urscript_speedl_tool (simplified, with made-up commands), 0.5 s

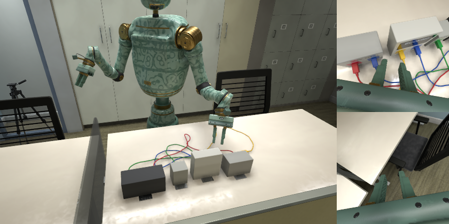R -529 411 1095, -38 77 -51, -80 -1 60, 27. L 232 565 743, -17 80 -58, -96 -1 27, 26. Base. Camera 685, 0 48 88, 100 0 0

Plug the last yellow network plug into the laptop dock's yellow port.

right: speedl(in_tool([0.000, -0.001, 0.000, 0.00, 0.00, 0.00]), a=5)
right: rq_move(191)
left: speedl(in_tool([-0.039, -0.092, -0.072, -0.45, 0.02, 0.59]), a=5)
left: rq_move(194)
set_base([0.000, 0.000, 0.000])
